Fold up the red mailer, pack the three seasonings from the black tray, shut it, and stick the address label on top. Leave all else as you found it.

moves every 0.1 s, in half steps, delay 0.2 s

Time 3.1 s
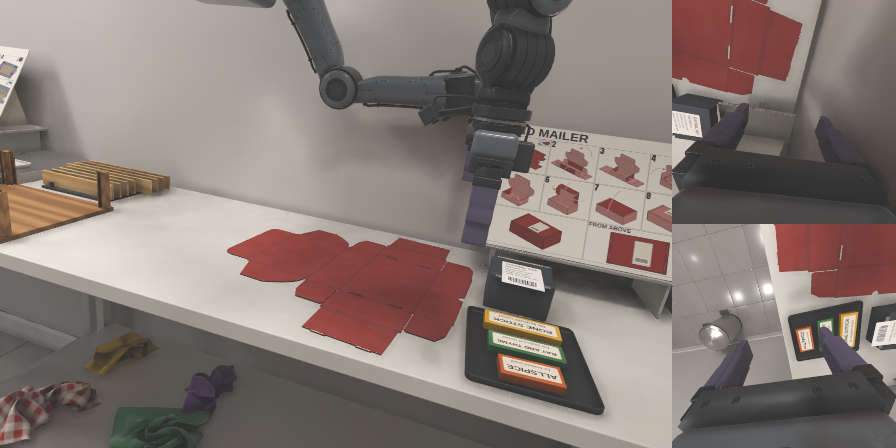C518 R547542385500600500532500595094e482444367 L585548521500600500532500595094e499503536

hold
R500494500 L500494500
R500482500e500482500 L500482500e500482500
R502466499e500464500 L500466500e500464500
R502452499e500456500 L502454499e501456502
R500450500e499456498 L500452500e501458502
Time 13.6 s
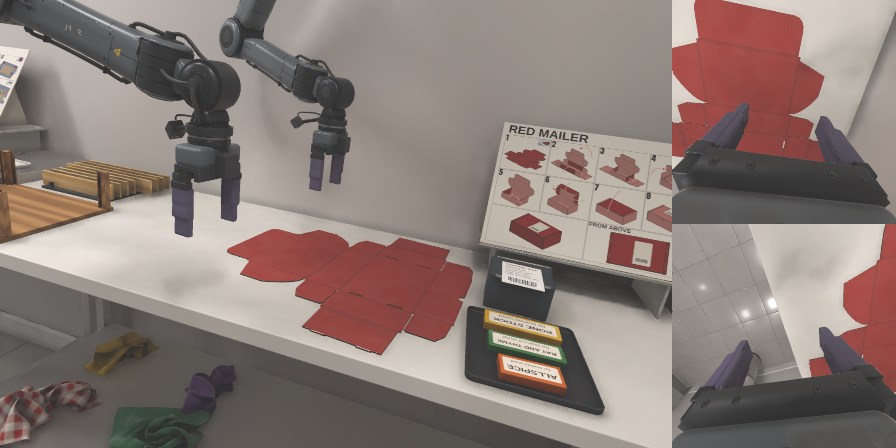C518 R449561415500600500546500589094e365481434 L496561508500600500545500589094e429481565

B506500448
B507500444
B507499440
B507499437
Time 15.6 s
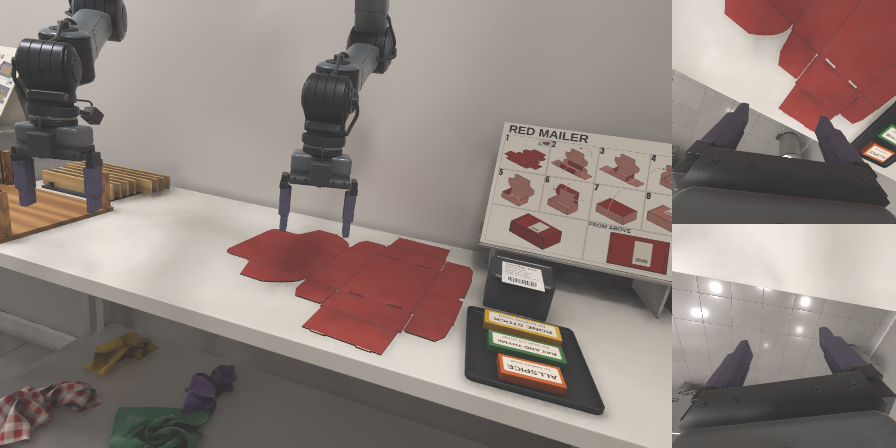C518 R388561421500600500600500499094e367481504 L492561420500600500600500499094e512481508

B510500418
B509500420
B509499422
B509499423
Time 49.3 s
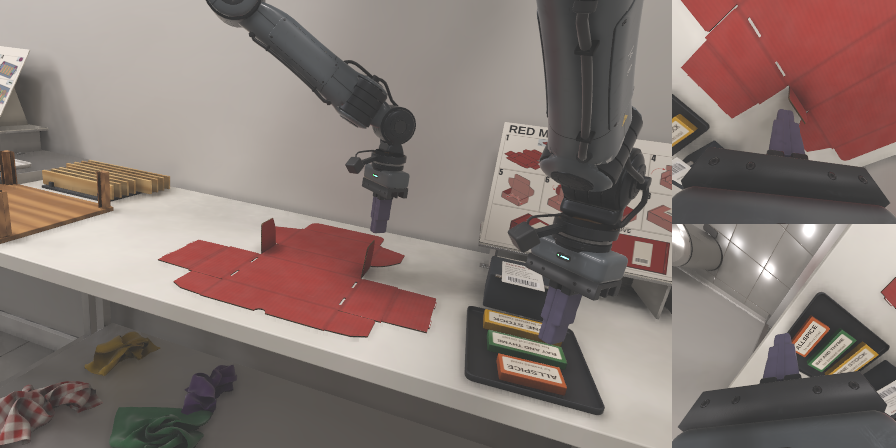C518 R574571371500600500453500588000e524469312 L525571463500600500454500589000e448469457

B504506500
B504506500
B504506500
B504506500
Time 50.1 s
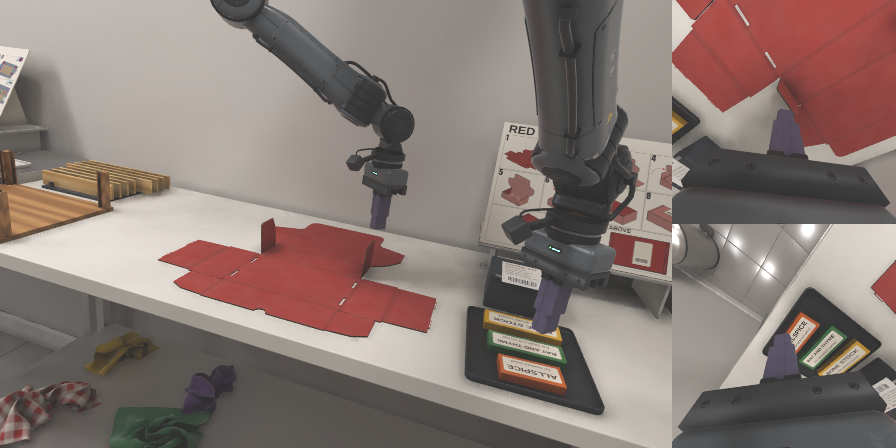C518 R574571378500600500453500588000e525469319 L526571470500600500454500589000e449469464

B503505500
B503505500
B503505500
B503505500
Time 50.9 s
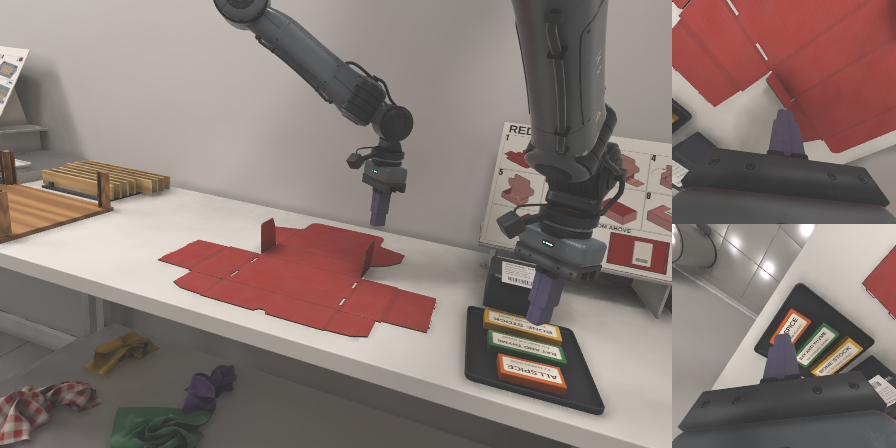C518 R575571383500600500453500588000e525469324 L526571475500600500454500589000e449469469

B502503500
B502503500
B502503500
B501503500
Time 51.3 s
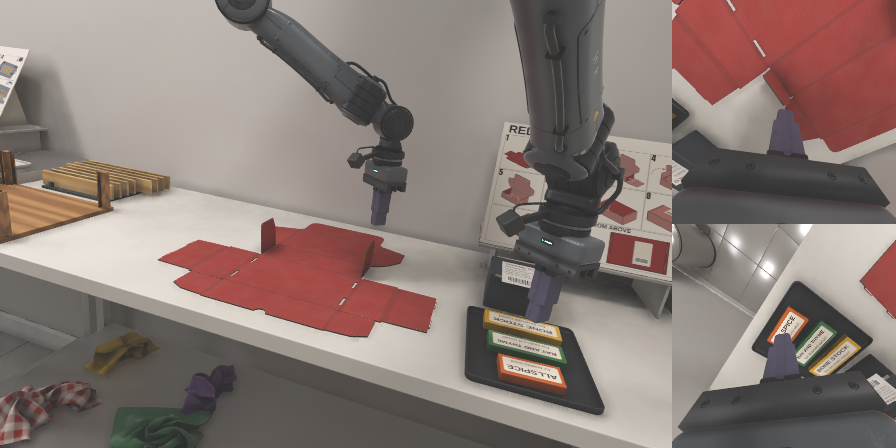C518 R575571384500600500453500588000e525469326 L526571476500600500454500589000e450469470

B501502500
B501501500
B501501500
hold
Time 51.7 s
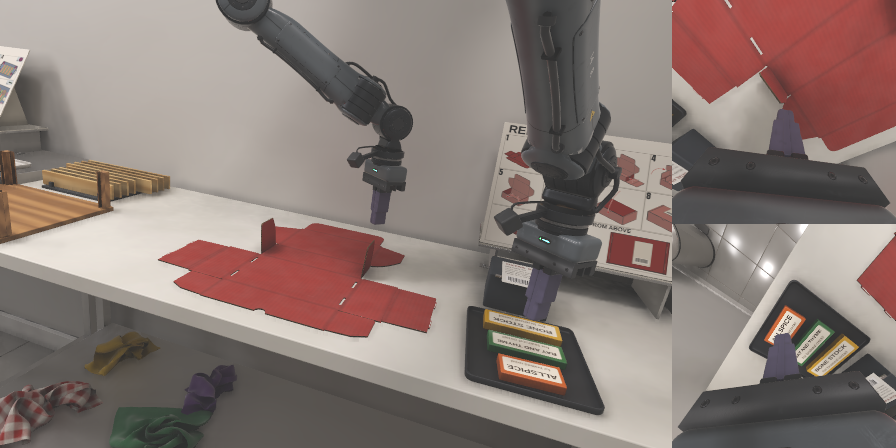C518 R575571386500600500453500588000e525469327 L526571478500600500454500589000e450469472

B500501500
hold
hold
hold
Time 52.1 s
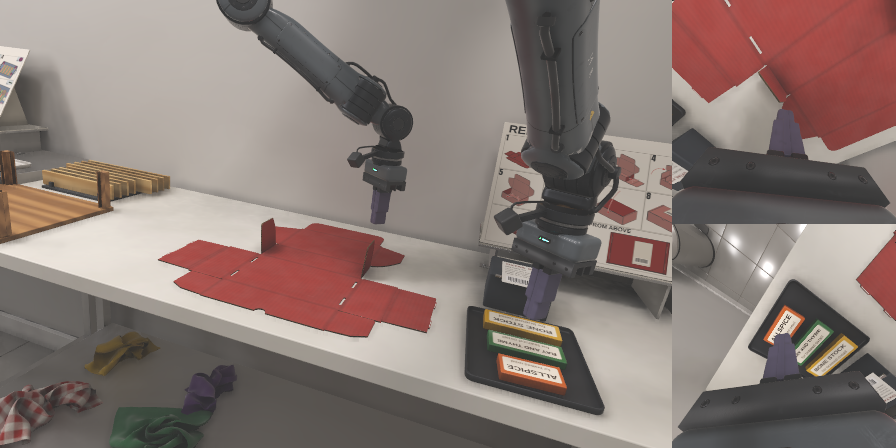C518 R575571386500600500453500588000e525469327 L527571478500600500454500589000e450469472

hold
B497502505
B493505515
B487509527
B481512538
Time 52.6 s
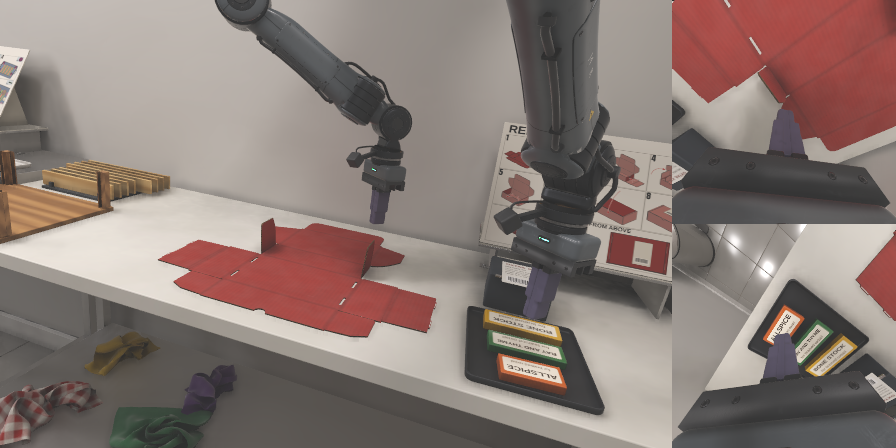C518 R575571387500600500452500588000e525469327 L525571478500600500453500588000e449469472

B475515548
B471518556
B468520564
B465521570
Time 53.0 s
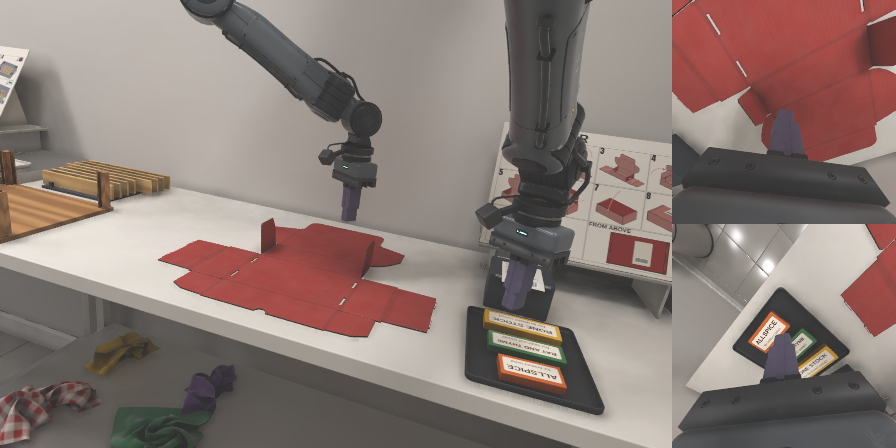C518 R568571393500600500441500581000e526469328 L507571478500600500442500581000e434469463

B462522573
B461523575
B461523576
B462522575
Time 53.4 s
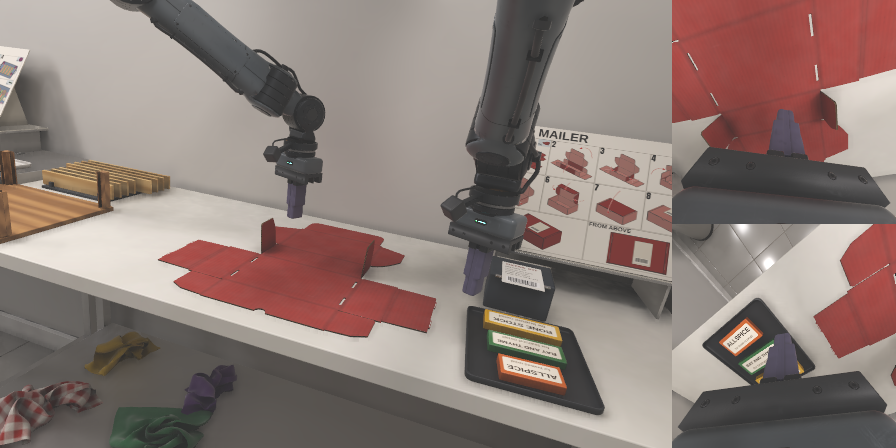C518 R554571402500600500425500566000e528469329 L477571471500600500426500567000e410469442

B463521572
B466520567
B470519560
B474516552
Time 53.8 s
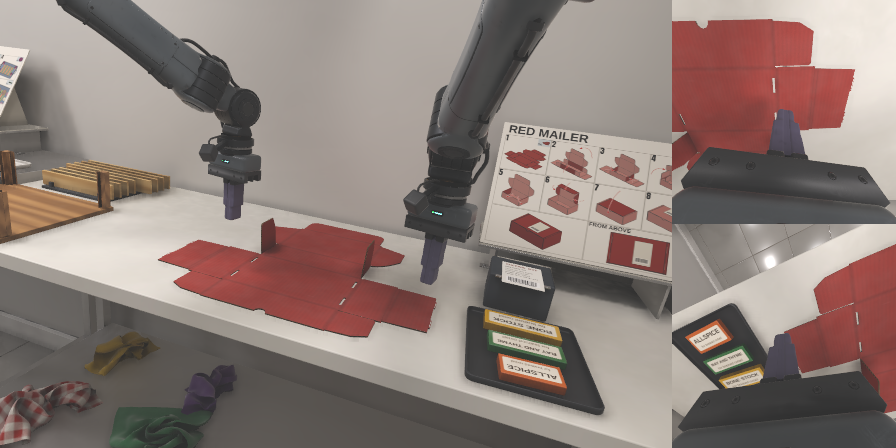C518 R539571408500600500412500548000e530469331 L448571458500600500412500548000e389469413

B478513543
B484511533
B489507522
B495503511
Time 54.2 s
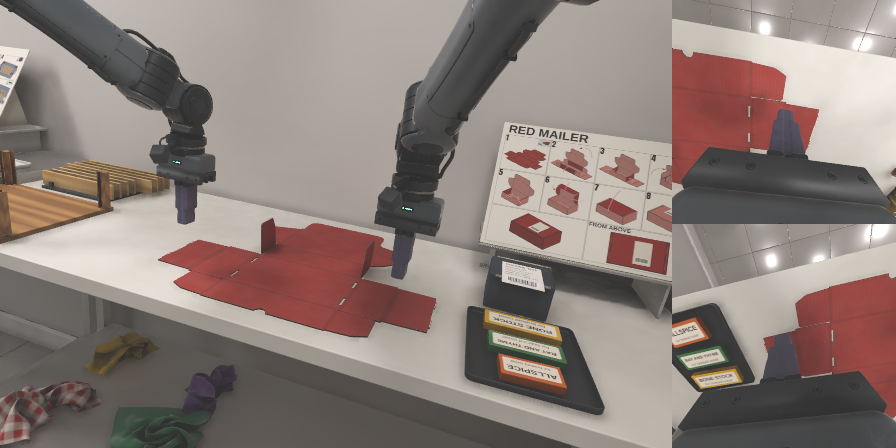C518 R528571409500600500406500534000e531469333 L430571445500600500406500535000e378469391

hold
hold
hold
hold
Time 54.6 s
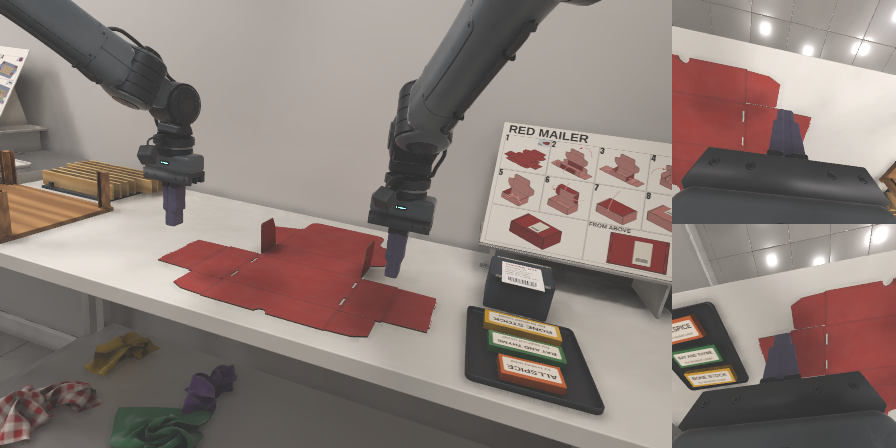C518 R526571410500600500405500531000e531469333 L428571442500600500405500532000e376469384

hold
R498526501 L500526503
R497558500500502500500 L500558506
R496588501 L499588508500502500500
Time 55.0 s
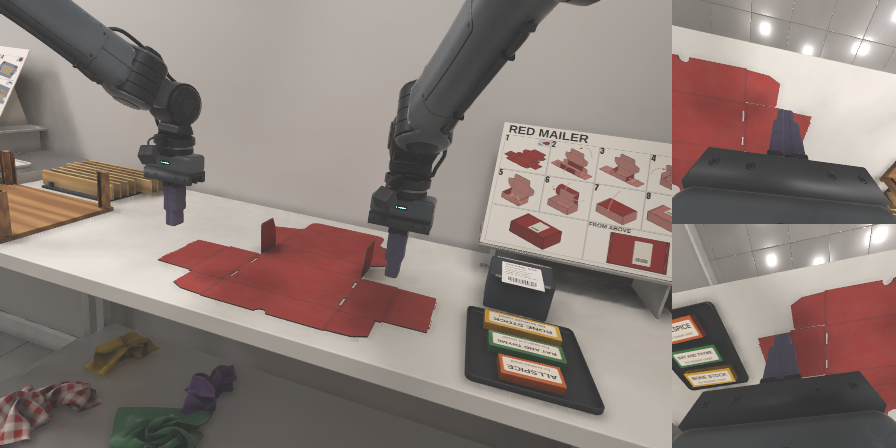C518 R526572410500600500405500531000e531469333 L428572443500600500405500532000e376469385

R496604501502502499500 L498604507
R498586501 L498586504
R500558500 L500558500
R499534498 L500534497
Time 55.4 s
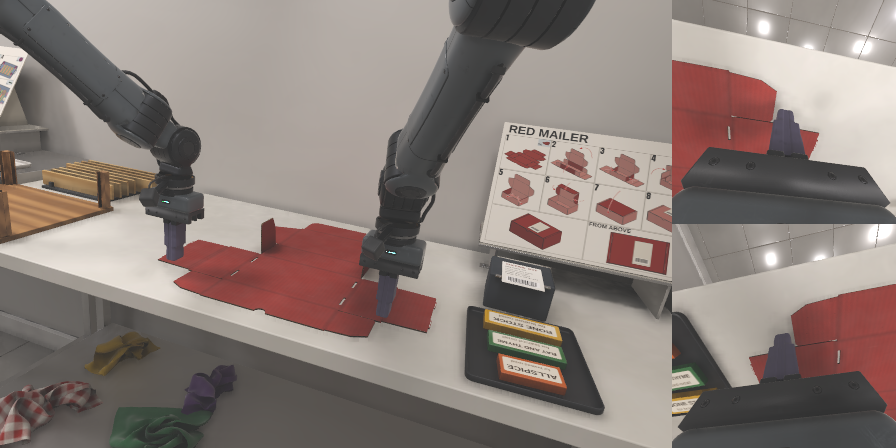C518 R525592410500600500405500532000e529476341 L427592444500600500405500533000e383476390

R497518500 L502518499
R491508502 L509508498
R487500506 L515500495
R490494503 L510492497
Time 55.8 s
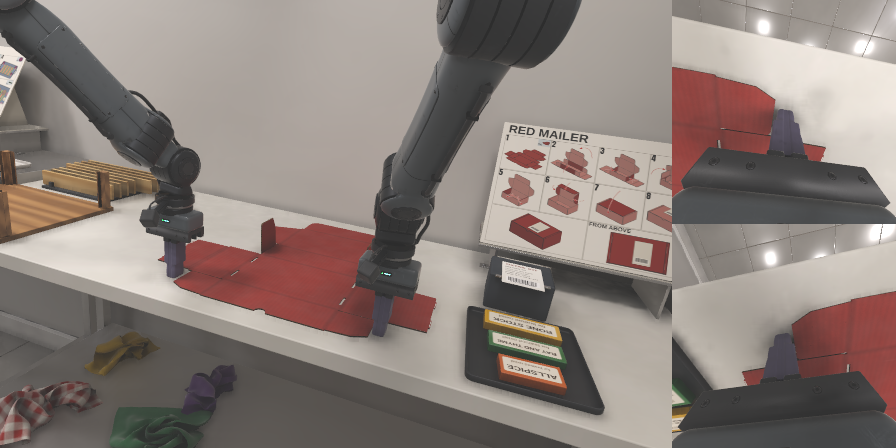C518 R525599410500600500405500532000e528480345 L427599444500600500405500533000e387480393

R494486502 L506486498
R491474502 L507474496
R488464505 L512464495
R481460506 L519460492
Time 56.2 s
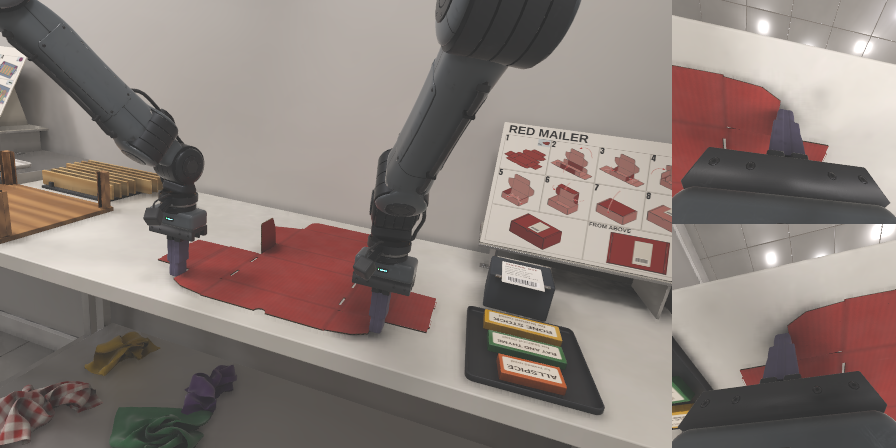C518 R524596411501600500405501533000e528480345 L429596444500600501405499532000e387480393

R481466506 L519466492
R505500496500500503500 L496502501
R528536489 L471538509
R519546494 L481544506
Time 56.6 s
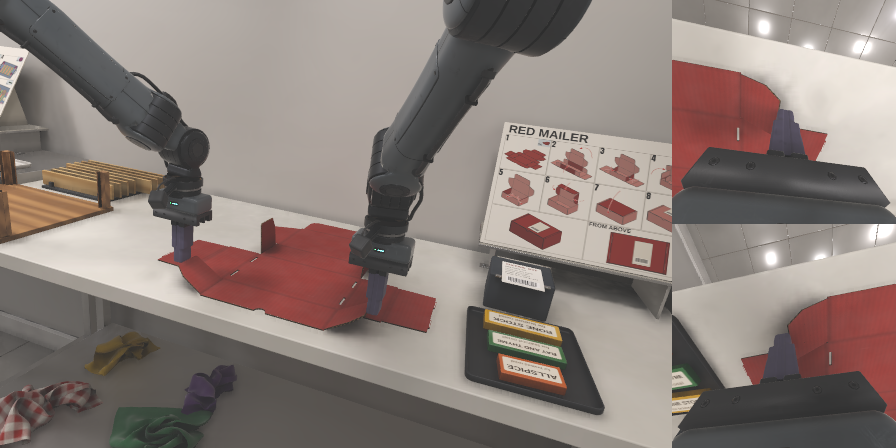C518 R522589411501600500405501532000e528477342 L431589443500600501405499533000e384477391

R494534502 L504532499
R485506505 L515508495
R490482503 L512482495
R485466505 L516466494
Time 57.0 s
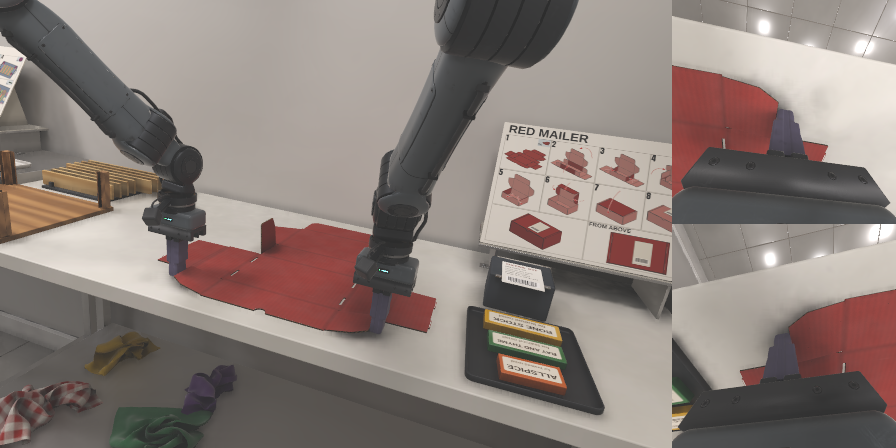C518 R524598411500600500405500533000e527480345 L429598443500600500405500533000e387480393

R480460507 L522462492
R469460510 L529460488
R461464513 L539464485
R449472517 L551472483
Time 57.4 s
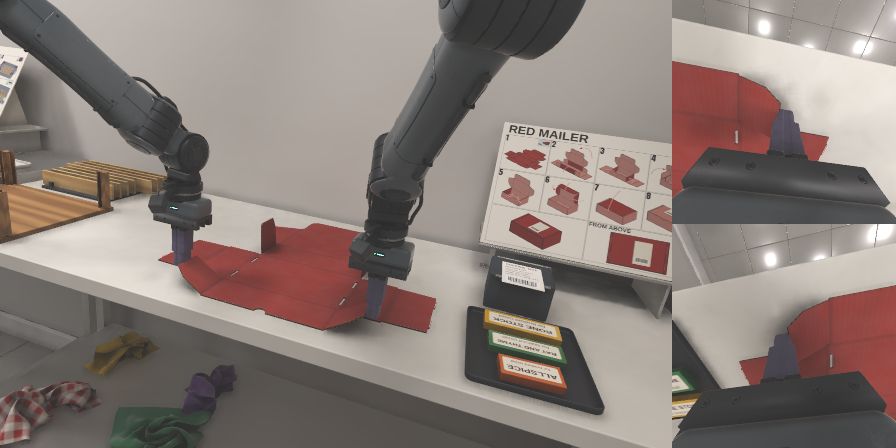C518 R521590412500600500405500532000e528478343 L432590443500600501405499532000e385478391

R440484520 L558484479
R443496520 L557496480
R448504519 L552502481
R453514516 L545514485
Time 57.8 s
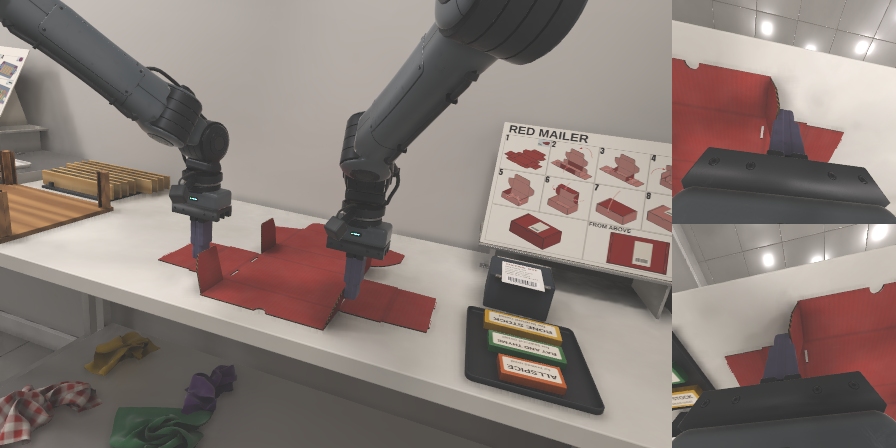C518 R510585415500600500405500532000e528478344 L443585439500600501405500533000e385478391

R461522513 L538524486
R469528510 L532528488
R475532508 L523530490
R484534506 L516532494
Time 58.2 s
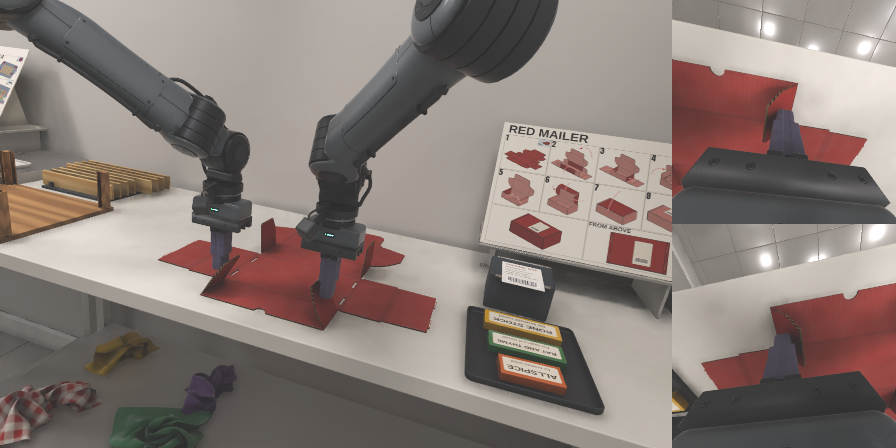C518 R501589419500600500405500532000e524482349 L452589435500600500405500533000e391482394

R490530503 L510532497
R496526501 L506526498
R497520500 L502520499
R500512500 L500512500
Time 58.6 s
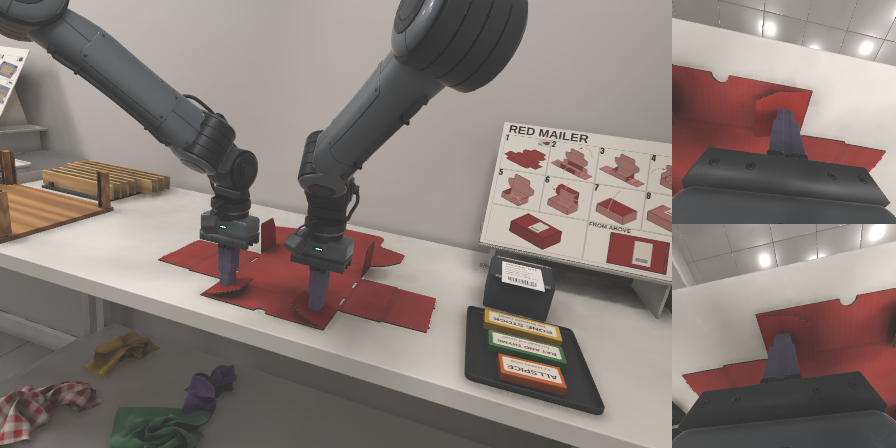C518 R497595420500600500405500532000e521485354 L455596434500600500405500533000e397485396

R500502500 L498502501
R502486499 L497486500
R506468498 L494468502
R516456494 L484456506
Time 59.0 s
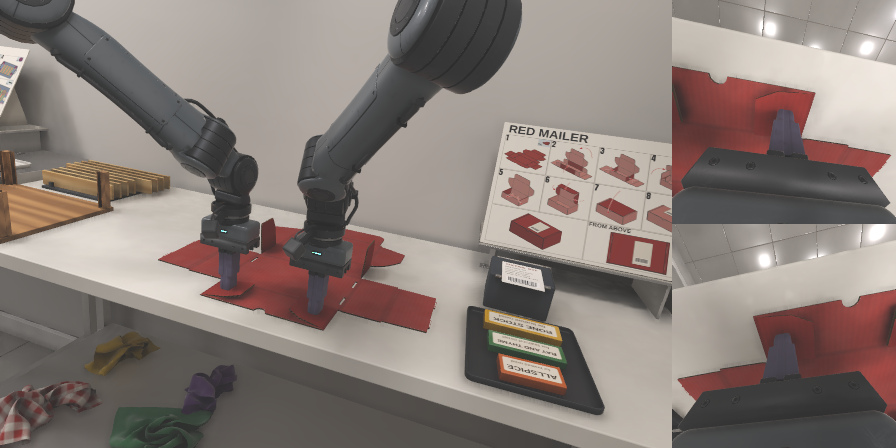C518 R497596420500600500405500533000e520485355 L455596434500600500405500533000e398485396

R526454491 L474454509
R536458487 L464458513
R549466484 L452466518
R573484487 L434484533
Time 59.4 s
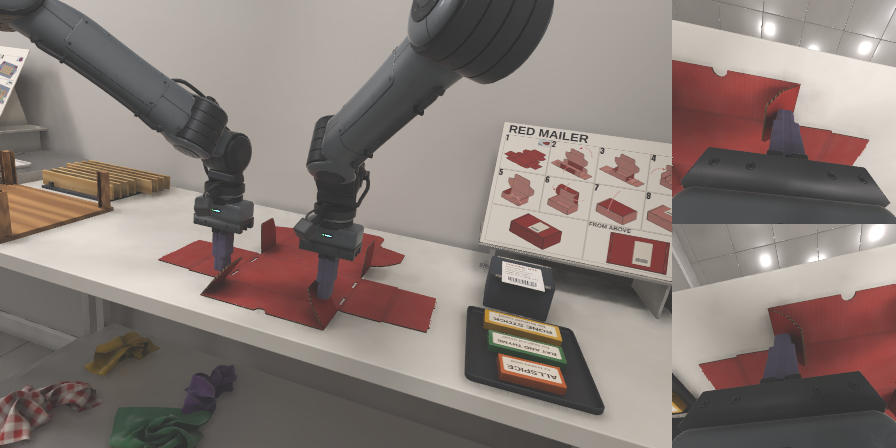C518 R501587418500600500405500532000e524482350 L451587436500600500405500533000e392482394

R591502493 L422502551
R598514510 L428514570
R597518527 L438518582
R599520536 L445520589
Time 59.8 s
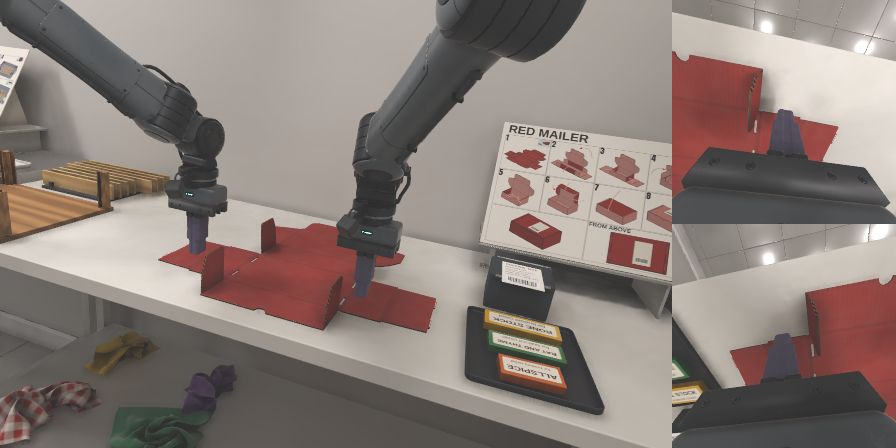C518 R519585416500600500405500532000e527478343 L436585445500600500405500533000e385478391

R598520534 L445522587
R597520533 L445520587
R592520534 L445518584
R574516528 L458516568
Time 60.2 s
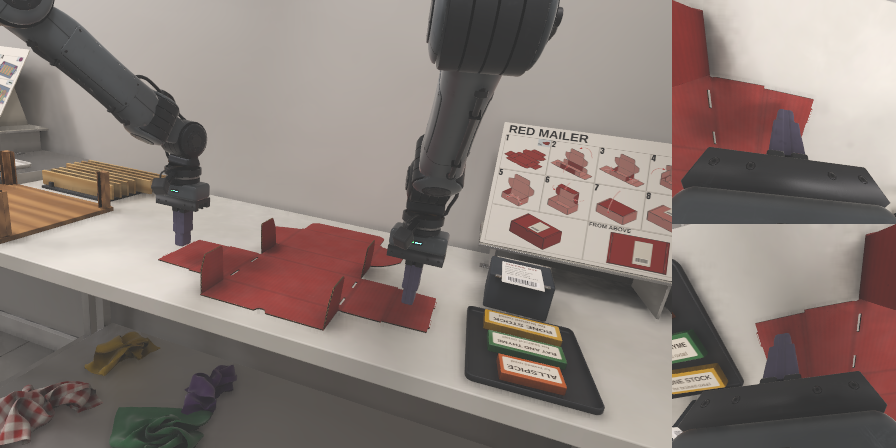C518 R540589423500600500405500532000e526482349 L424589464500600500405500533000e390483395

R554510517 L469512547
R528506508 L483506523
R508502503
L500500500
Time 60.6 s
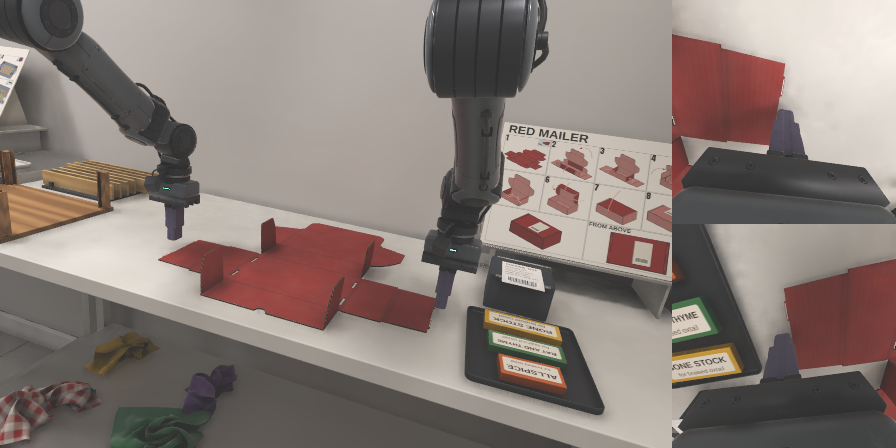C518 R555592428500600500405500533000e528487358 L415592477500600500405500533000e394488404

hold
hold
R500500500
Le484498509
Le459496522
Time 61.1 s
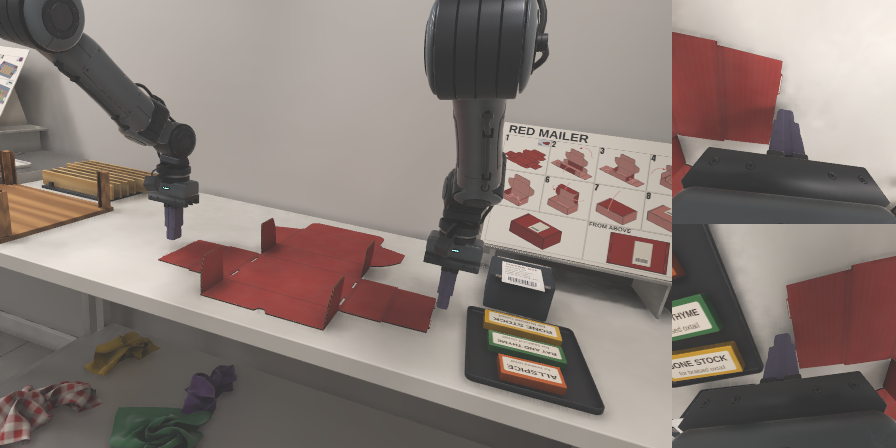C518 R555592429500600500405500533000e529488359 L415592477500600500405500533000e394488405

Le442494534
L498500501e440492541
Le443488544
Le445486550
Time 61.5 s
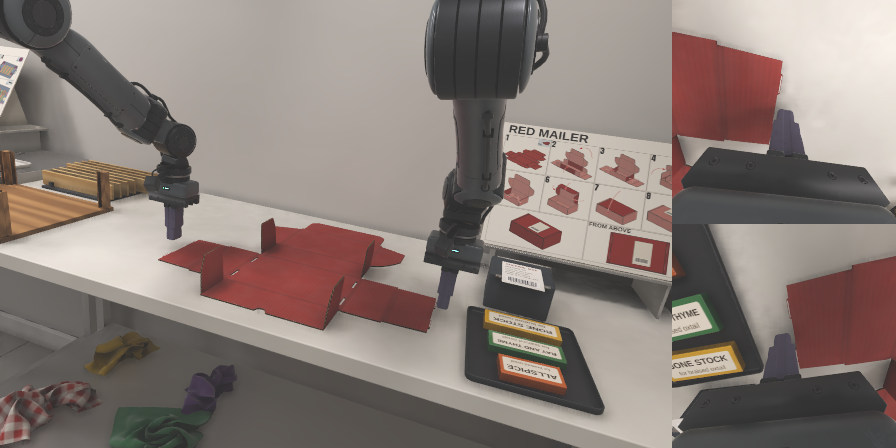C518 R555592429500600500405500532000e529488359 L415592477500600500405500533000e386487409

Le448486553
Le452484557
Le456484559
Re526498493 Le473488542
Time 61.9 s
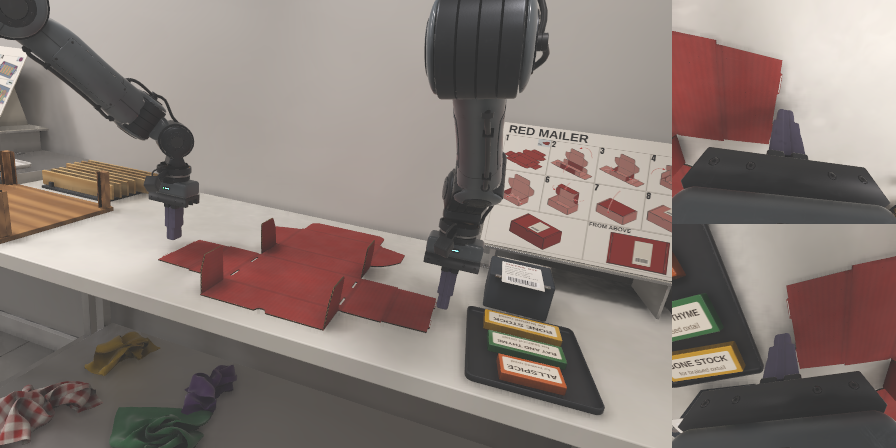C518 R555592429500600500405500532000e529488359 L415592478500600501405500533000e374484420

Re557494490
R504500499e572492491
Re573490496
Re572488501
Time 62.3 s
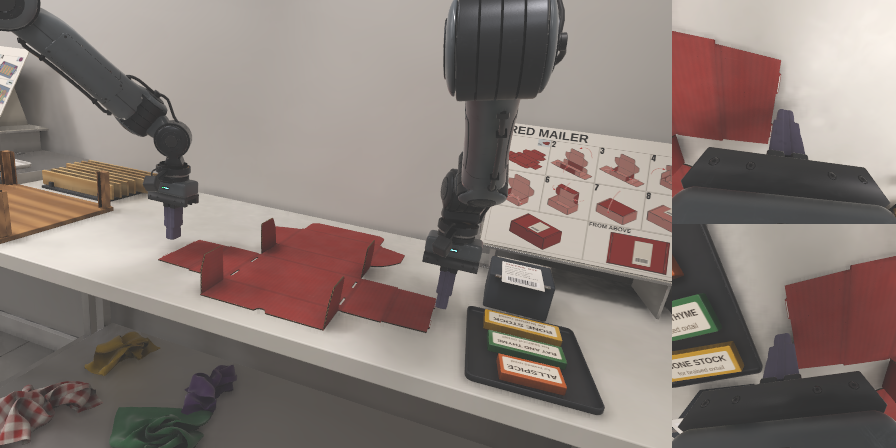C518 R555592429500600500405500532000e535487357 L415592477500600500405500532000e367481428

Re575486507
Re576486511
Re574484516
Re565484521 L500502500
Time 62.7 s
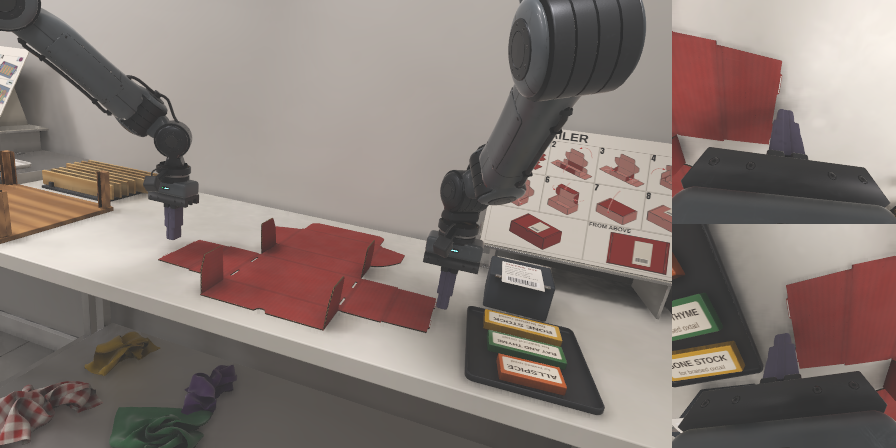C518 R555593429500600500405500533000e551484358 L415592477500600500405500533000e367481428

R500512500 L500512500
R500524500e509504516 L498522501
R497528500500502500500e500508516 L498526501498500501500
R500524503 L501526502
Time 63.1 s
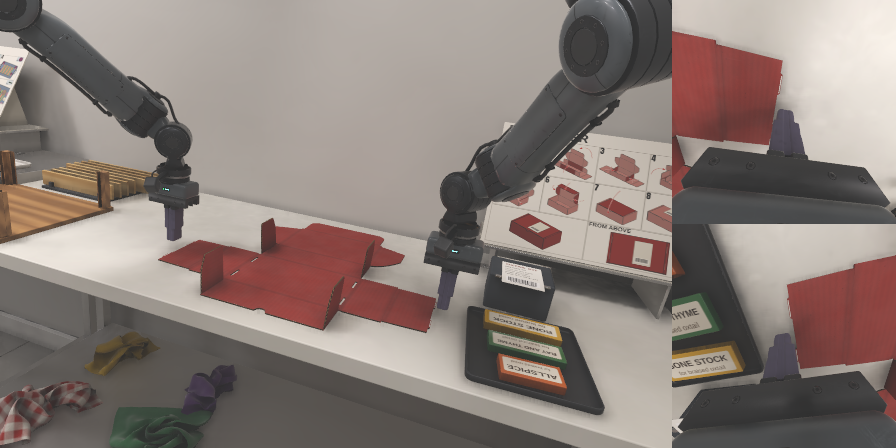C518 R556594429500600500405500533000e564482361 L415594477500600500405500533000e368482428

R490516503 L511516498
R483504504 L516504494
R487492503 L512492495
R493484504 L509484498
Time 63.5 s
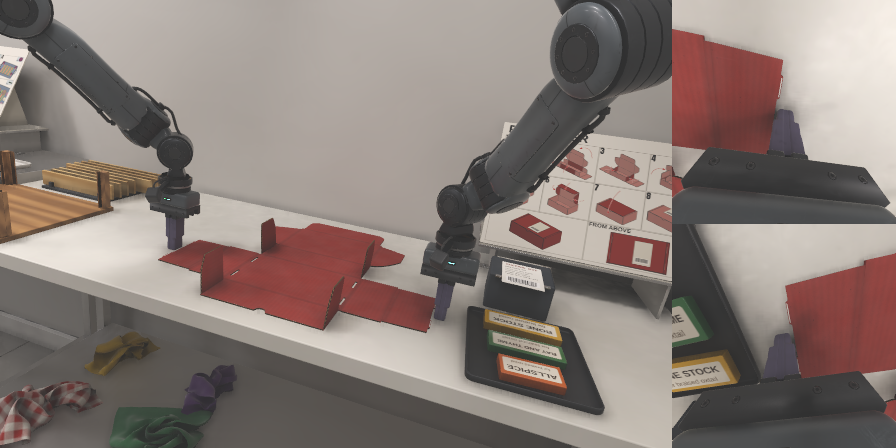C518 R555599429500600500406500533000e563483364 L416599478500600500405500533000e371484430

R490472503 L512472495
R485460505 L515460493
R477456507 L522456492
R471458509 L526458491
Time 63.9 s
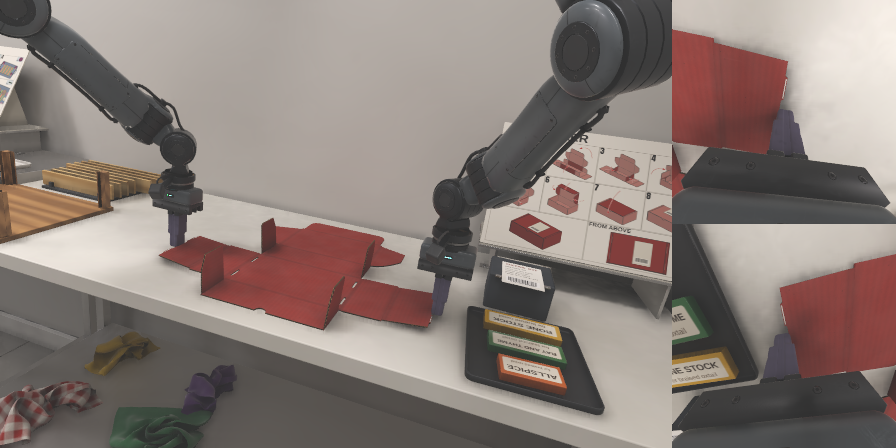C518 R554595430501600500406501534000e563483363 L417595477499600500405499532000e370483429

R469464510 L531464490
R475476508 L525478489
R510512497 L491514502
R542548485 L458548512
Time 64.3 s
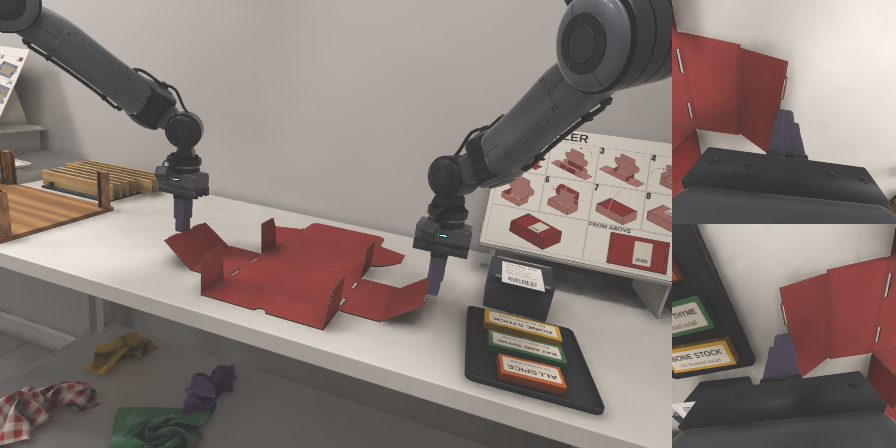C518 R550586431501600500406501534000e562481359 L421586476498600500405499532000e369482426

R538564486 L464562513
R516558494 L484558506
R497536503 L503536500
R488510505 L512510495
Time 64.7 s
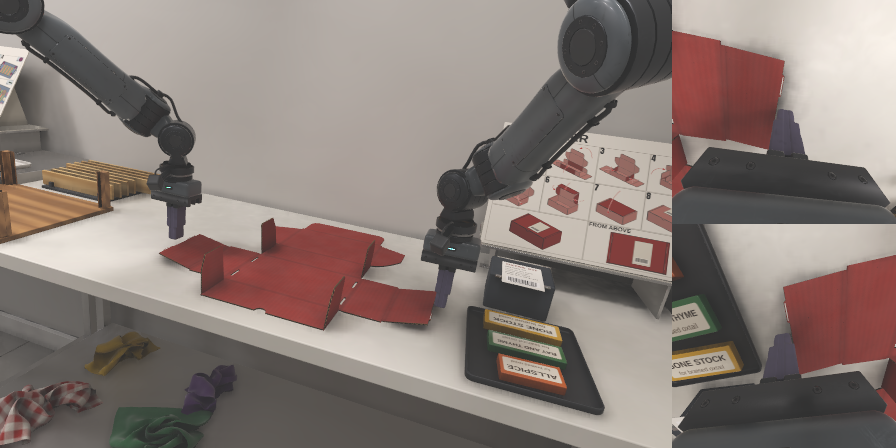C518 R555594429500600500406500533000e564482362 L416594478499600499405500533000e369483428

R487494503 L509494495
R493484501 L507484496
R490476503 L510476497
R485470505 L515470495
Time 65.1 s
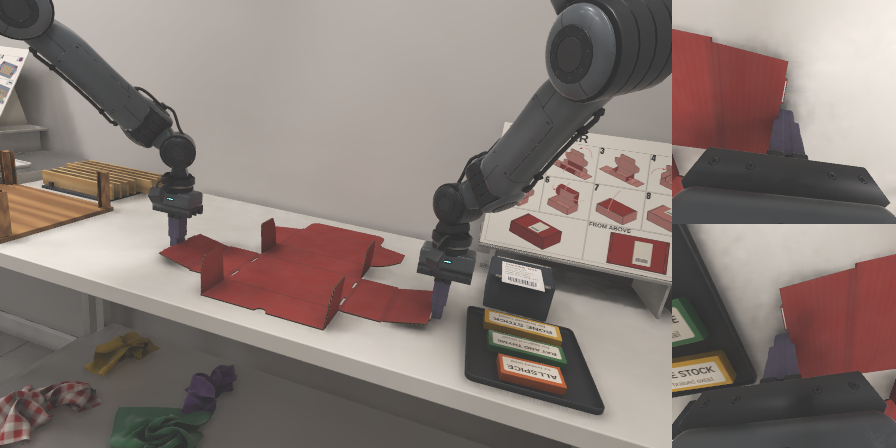C518 R554598430500600500406500533000e562484364 L417598477499600500405500532000e371484429

R478466508501500504500 L522466492499502496500
R469464510502500509500 L532464488497502490500
R458464515506500516500e492498488 L542464485493500482500e500500487
R448466519510500523500e499498496 L552466481492500475500e499500496
